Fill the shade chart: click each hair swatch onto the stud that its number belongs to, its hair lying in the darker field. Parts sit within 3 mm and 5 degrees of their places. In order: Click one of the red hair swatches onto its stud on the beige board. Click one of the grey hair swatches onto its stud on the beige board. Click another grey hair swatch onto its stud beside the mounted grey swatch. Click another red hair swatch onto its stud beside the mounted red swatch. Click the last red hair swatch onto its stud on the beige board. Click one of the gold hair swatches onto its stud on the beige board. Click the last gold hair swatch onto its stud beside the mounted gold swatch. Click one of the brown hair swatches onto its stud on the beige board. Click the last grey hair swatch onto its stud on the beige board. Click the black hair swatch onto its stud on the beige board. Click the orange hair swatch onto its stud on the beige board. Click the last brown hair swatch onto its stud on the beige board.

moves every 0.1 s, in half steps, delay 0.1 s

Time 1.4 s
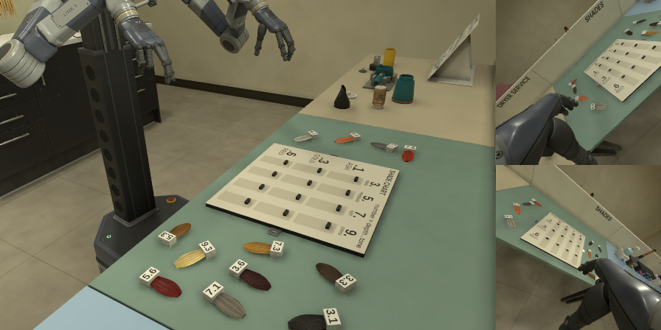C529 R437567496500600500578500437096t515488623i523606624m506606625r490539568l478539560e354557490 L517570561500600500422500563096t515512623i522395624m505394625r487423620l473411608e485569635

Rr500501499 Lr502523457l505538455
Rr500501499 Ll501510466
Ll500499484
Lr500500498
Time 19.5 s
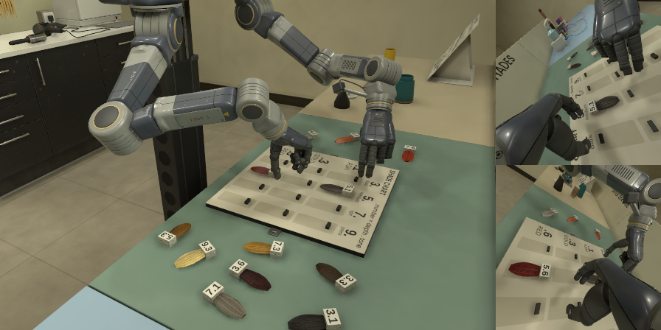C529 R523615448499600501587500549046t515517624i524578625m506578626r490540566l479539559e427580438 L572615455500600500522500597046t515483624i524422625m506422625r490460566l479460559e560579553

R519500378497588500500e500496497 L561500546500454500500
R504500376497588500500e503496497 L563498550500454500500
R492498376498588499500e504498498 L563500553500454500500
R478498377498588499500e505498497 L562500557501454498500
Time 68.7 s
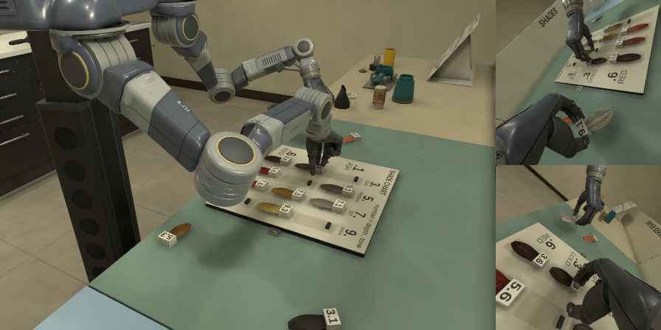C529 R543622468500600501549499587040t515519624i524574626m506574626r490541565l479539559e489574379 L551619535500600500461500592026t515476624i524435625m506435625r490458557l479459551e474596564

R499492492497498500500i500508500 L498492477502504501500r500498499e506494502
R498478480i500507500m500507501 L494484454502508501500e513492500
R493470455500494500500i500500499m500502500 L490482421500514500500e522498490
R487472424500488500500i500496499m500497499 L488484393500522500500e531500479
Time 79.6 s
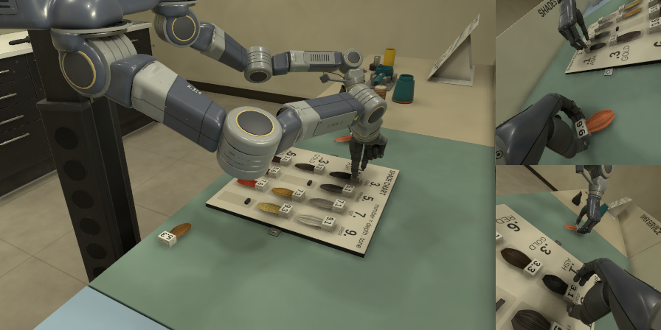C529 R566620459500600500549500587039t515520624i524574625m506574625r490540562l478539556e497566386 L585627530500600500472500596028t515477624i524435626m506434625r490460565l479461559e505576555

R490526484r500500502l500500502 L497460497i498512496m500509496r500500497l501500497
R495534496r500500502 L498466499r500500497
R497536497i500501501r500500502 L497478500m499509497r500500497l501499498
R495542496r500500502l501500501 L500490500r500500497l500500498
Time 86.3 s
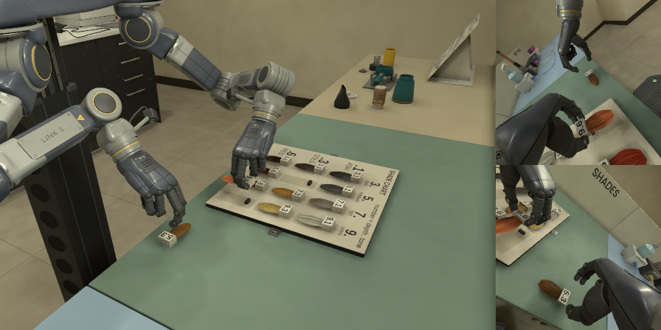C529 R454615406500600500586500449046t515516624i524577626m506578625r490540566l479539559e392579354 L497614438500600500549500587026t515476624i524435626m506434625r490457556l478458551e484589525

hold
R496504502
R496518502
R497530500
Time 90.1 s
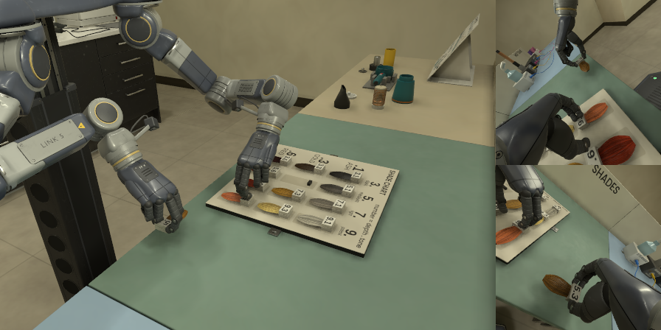C529 R454619406501600500585499447027t515524624i524565626m507566625r490541558l479540552e390579354 L499622442499600497550503587038t515481624i523427625m506427624r490460566l479460559e480593528

hold
Rr499501499l500501499 L497506503m500497501
hold
R503498503499498502500 L497504503t500503500i500495500m500494501
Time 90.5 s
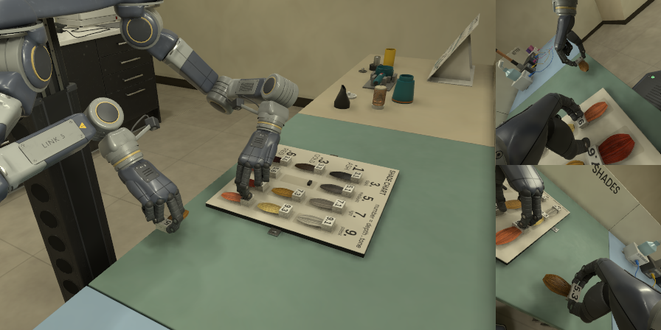C529 R454619406501600500585499447027t515524624i524566626m507566625r490542557l478541551e390579354 L500622442500600499550501587040t515481624i524425626m506425625r490460566l479460559e480593528

R519492511500490500500 L501492508503498500500
R543486523500482500500 L507478516503496500500i500495500m500494501
R572484539500470500500 L520470538501490498500i500499500m500499500
R596486554500458500500e593498510 L532472561500482500500i500502500m500502499
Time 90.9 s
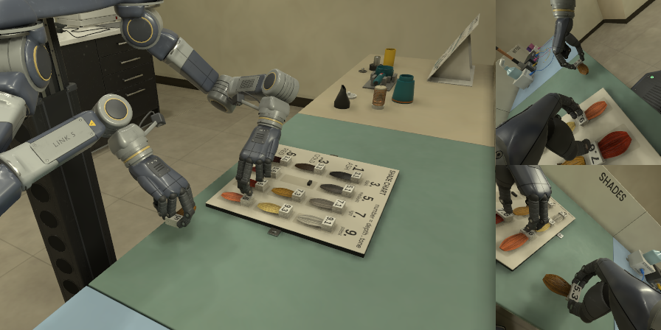C529 R461617409500600500590500456027t515524624i524566626m507566625r490542556l478542551e395580354 L501619445501600500548500588048t515483624i524421626m506420626r490460566l479460559e481592529

R612490565500450500500e603484511 L546480582500476500500m500503499
R619494573500446497500e604476516 L554488597500474500500
R617498575500442497500e597472521 L558482606500472500500
R612498572501442498500e590466523 L558470608500470500500
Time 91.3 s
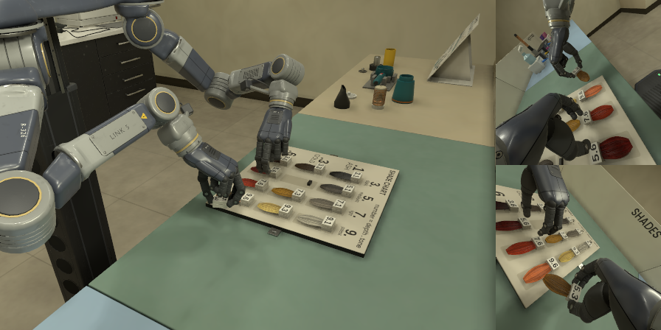C529 R486616423500600499600500493027t515524624i524566626m507566625r490542556l478542551e417578357 L512615463500600500531500595046t515484624i524423626m506422625r490460566l479460559e477592539

R606498570501442498500e585464529 L559462607501470498500
R600498568501442498500e580464535 L561462608503472500500
R594500565501442498500e575466542 L560462610502472501500
R591500563503442497500e571470549 L560462612500472500500
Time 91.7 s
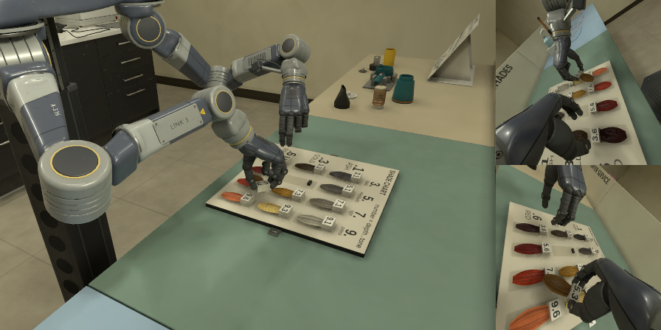C529 R509616439499600499593501536027t515524624i524566626m507566625r490542556l478542551e437570364 L525607487500600500509500600046t515484624i524423626m506422625r490460566l479460559e474590549

R585498558503444497500 L560464612500472500500
R579498553500444497500 L560464612500470500500e505460538
R569502545500448497500 L555464606501472498500e507458535
R560506537503454497500 L548468595501476498500e509462526
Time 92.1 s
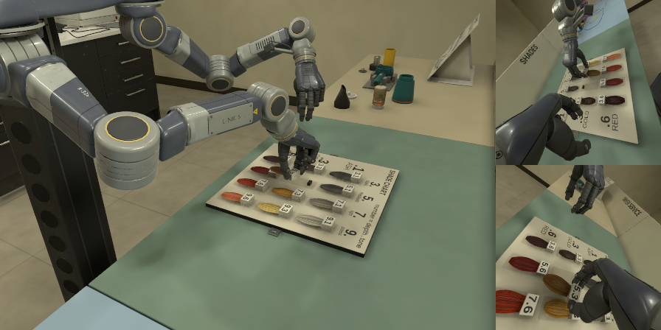C529 R527616451499600499570501571026t515524624i524566626m507566625r490542556l478542551e452564377 L539599512500600500487500599046t515484624i524423626m506422625r490460566l479460559e474583558

R544512526503464497500 L536476572503482500500e510468519
R528514516501474498500 L525482552503488500500
R513512506500484500500 L513488529501494498500
R504504501500492497500 L504494511500496500500
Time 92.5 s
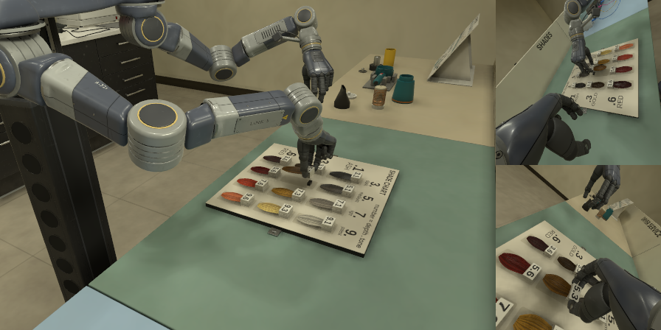C529 R536618457500600500551500586026t515524624i524566626m507566625r490542556l478542551e459564391 L547595527500600500475500597046t515484624i524423626m506422625r490460566l479460559e475576563

R498500499 L499496502
hold
hold
hold
hold
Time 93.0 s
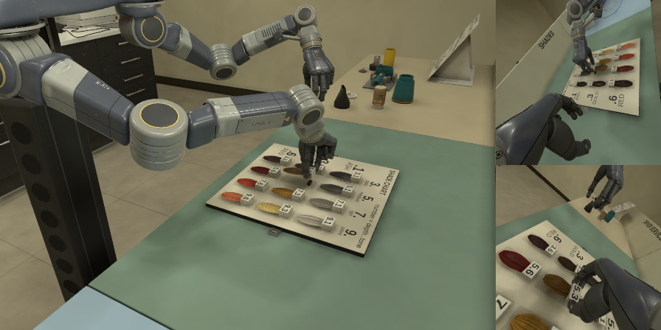C529 R537619457501600500549499587026t515524624i524566626m507566625r490542556l478542551e460565392 L547594528500600500474500596046t515484624i524423626m506422625r490460566l479460559e476576563

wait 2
R497498497 L497498495
R495496496
hold
R497498497
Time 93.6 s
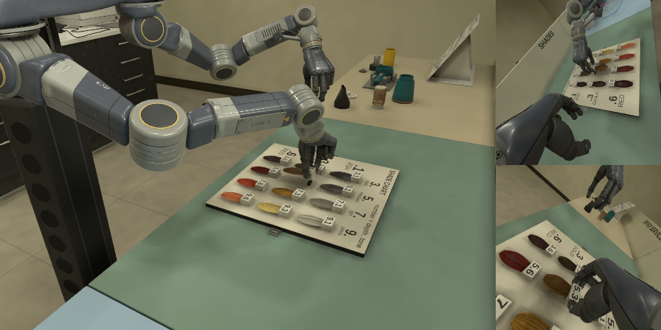C529 R536619457501600500549499587026t515524624i524566626m507566625r490542556l478542551e460565392 L547594527500600500474500596046t515484624i524423626m506422625r490460566l479460559e476576563

hold
R498500499
R500512500502504504500t504520494i498488496m499490496r500501499
R504526501505506507500t503516496i498490497m499492497
R502528501505504504500t501506499i499496499m500497499r500501500
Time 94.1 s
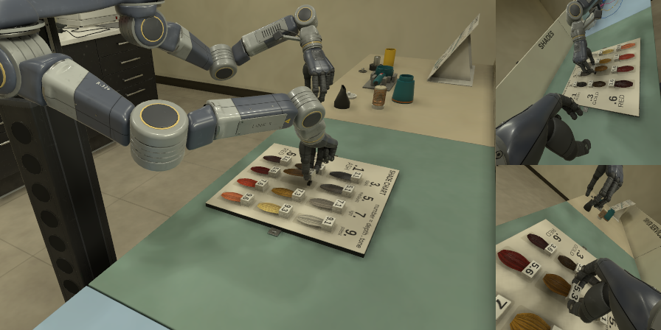C529 R537621457499600501551500586026t516524624i524566626m507566625r490543556l478542551e460565392 L547594527500600500474500596046t515484624i524423626m506422625r490460566l479460559e476576563

R500522500t499500500i500501500m500501500r500499500
R498514499t499499500i501502500m501503500
Rt499498500i500503500m500504500
R497498497t499496500i500504500m500504500
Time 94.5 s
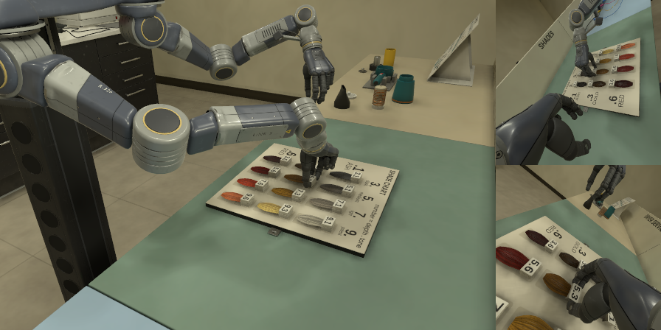C529 R537625457498600503551499586031t516522624i524568626m507569625r490542556l478542551e460568395 L547594527500600500474500596046t515484624i524423626m506422625r490460566l479460559e476576563

R495494496t499495500i500507500m500506500r500500503l500499501
R495476496t500498500i500505500m500504500r500499503l501498505
R495462496497498497500r500499507l500499504
R484468482495496496500t500501500r500500505l500499503 L496498499
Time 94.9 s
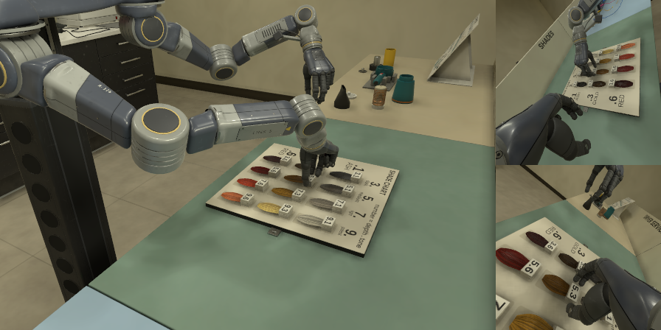C529 R537621457499600502551499586041t515518624i524574626m507574625r490541560l478540555e460566393 L547594527500600500474500596046t515484624i524423626m506422625r490460566l479460559e476576563

R473488467497496497500r500500503l501498503e485496462
R477512471498498499500r500500502l501499503
R489528488r500500502
R496534499r500500502l500500502
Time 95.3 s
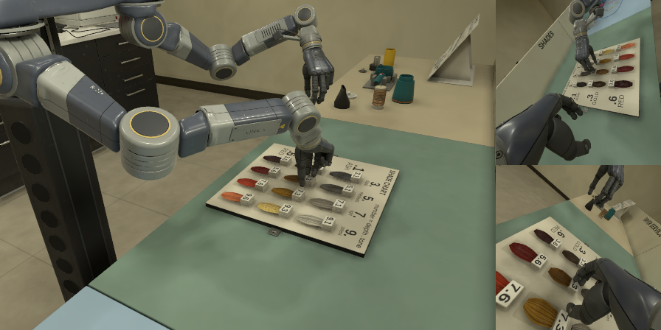C529 R533621452500600500549500587040t515519624i524574626m507574625r490541564l479539558e457566387 L547594527500600500474500596046t515484624i524423626m506422625r490460566l479460559e475576563

R498540499r500500502
R498544496l500500501
R495542493i500504501m500504502r500499501
R496526492i500506502m500506502
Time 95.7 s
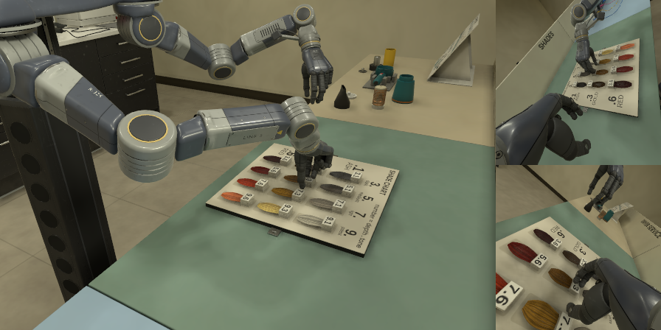C529 R534623453502600503549496587036t515519624i524570624m506570623r490541566l478539559e457569388 L546594528500600500474500596046t515484624i524423626m506422625r490460566l479460559e476576563

R496506492i500507502m500507503
R495502493i500507502
Rm499506502
Ri500505501
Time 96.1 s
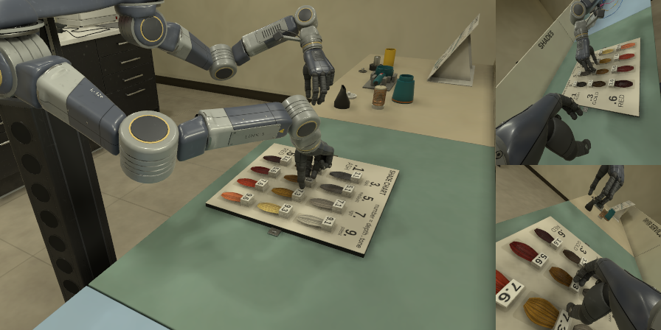C529 R534622452500600501549499587039t515519624i524573625m507573625r490540566l478539559e457568388 L547595527500600500474499596046t515484624i524423626m506422625r490460566l479460559e476576563

Ri500505501
R498504499t500497500i500508500m500507501
R497494495499502502500t500489500i500518500m500517501
R492480488499504502500t500487500i500521499m500521500e498482483
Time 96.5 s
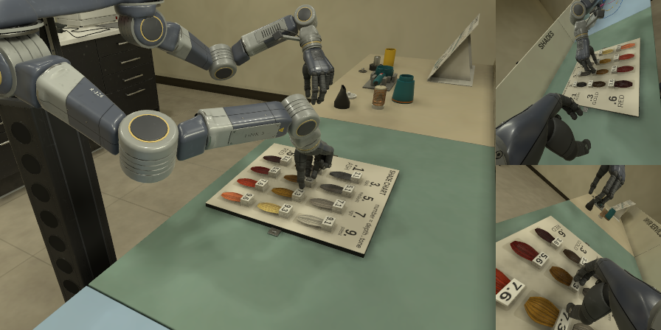C529 R533622451500600500550500587051t515516625i524582626m506581626r490540566l478539559e457568387 L547594527500600500474500596046t515484624i524423626m506422625r490460566l479460559e476576563

R482468469498512499500t500489500i500510499m500515499e486484460
R471468447500520500500i500499500m500500499e469492443
R461474425500526500500t500498500i500495501m500494500e454498430
R455480410500530500500i500496500e441498424
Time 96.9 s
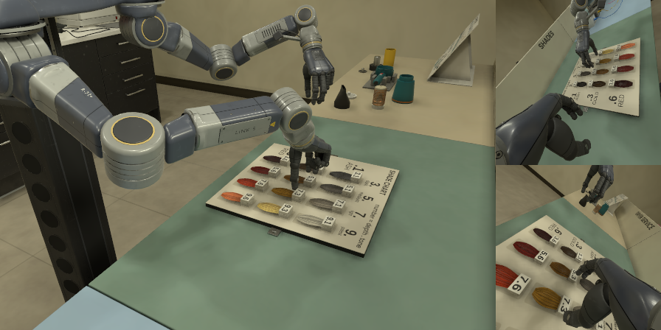C529 R529616443500600500559500581071t515505625i524591625m506593625r490540566l478539559e453565379 L547594528500600500474500596046t515484624i524423626m506422625r490460566l479460559e475576563

R452474405500534500500e432496425
R449464402500534500500e428490430
R448456400499534502500e426486436
R447456398500534503500e422486443
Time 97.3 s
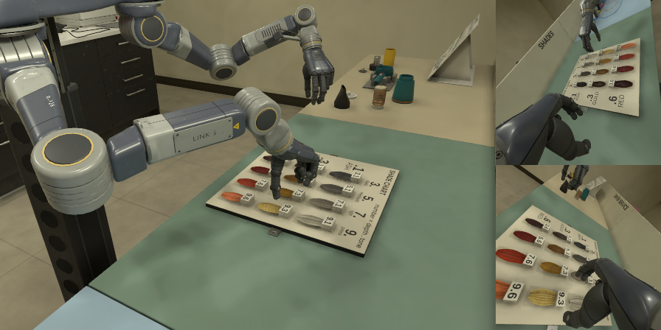C529 R519610422501600500577499564068t515505625i523588625m506589626r490540566l478539559e438564362 L547594527500600500474500596046t515484624i524423626m506422625r490460566l479460559e475576563

R445458397502534501500e417486449
R444458396500532500500e417484456
R446460403499530502500e422484466
R450464414499528502500e428484474
